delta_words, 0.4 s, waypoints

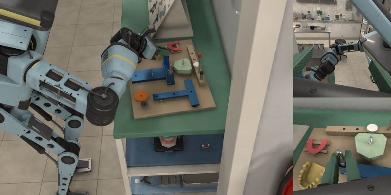R 16 907 1168, 73 58 36, 45 0 -90, 14. L -181 541 1382, -12 7 -99, -97 18 13, 110. Camera 990, -4 70 71, 100 6 0

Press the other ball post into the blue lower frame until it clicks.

R down 12 tipnear 1 close 13
